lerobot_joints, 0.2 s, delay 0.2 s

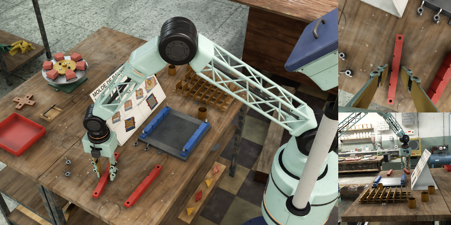R joints -29 49 95 0 36 103, 760 399 31, 0 0 -100, -96 -27 0, 48. Torso joints 166. Base. Camera -54 1171 1403, 39 -62 -68, -85 -53 0
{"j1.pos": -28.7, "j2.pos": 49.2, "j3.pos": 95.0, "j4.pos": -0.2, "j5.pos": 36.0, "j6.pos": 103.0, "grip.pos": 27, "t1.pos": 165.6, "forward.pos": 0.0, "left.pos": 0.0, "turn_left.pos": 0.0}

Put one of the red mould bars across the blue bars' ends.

{"j1.pos": -28.8, "j2.pos": 49.2, "j3.pos": 95.0, "j4.pos": -0.3, "j5.pos": 35.9, "j6.pos": 103.1, "grip.pos": 6, "t1.pos": 165.5, "forward.pos": 0.0, "left.pos": 0.1, "turn_left.pos": 0.0}
